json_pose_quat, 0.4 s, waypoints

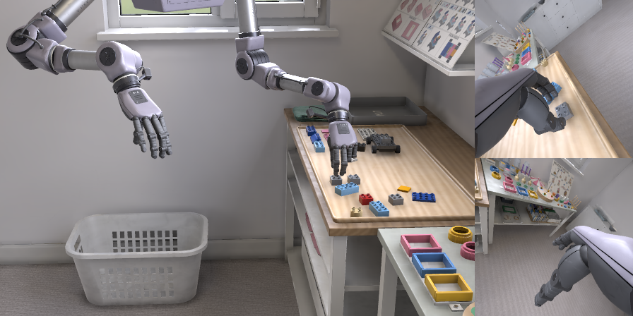R 397 -406 254, 0 0 -100, 100 0 0, 96, tips 15 -12 123, 26 105 124, 5 106 125, -16 106 122, -40 102 103. L 467 205 57, 0 0 -100, -80 60 0, 44, tips 15 -17 124, 23 -76 125, 5 -77 126, -11 -40 66, -27 -38 59. Base. Camera 1596 -1207 732, -70 63 -34, 67 74 -1
{"right": {"position": [0.397, -0.406, 0.254], "rotation": [0.000, -0.707, -0.707, 0.000], "gripper": 0.096, "thumb": [0.015, -0.012, 0.123], "index": [0.026, 0.105, 0.124], "middle": [0.005, 0.106, 0.125], "ring": [-0.016, 0.106, 0.122], "little": [-0.040, 0.102, 0.103]}, "left": {"position": [0.467, 0.205, 0.057], "rotation": [0.000, -0.449, 0.893, 0.002], "gripper": 0.044, "thumb": [0.015, -0.017, 0.124], "index": [0.023, -0.076, 0.125], "middle": [0.005, -0.077, 0.126], "ring": [-0.011, -0.040, 0.066], "little": [-0.027, -0.038, 0.059]}, "base": [0.000, 0.000, 0.000]}

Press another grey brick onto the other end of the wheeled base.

{"left": {"position": [0.467, 0.206, 0.027], "rotation": [-0.001, -0.437, 0.900, 0.003], "gripper": 0.045, "ring": [-0.011, -0.040, 0.065]}}
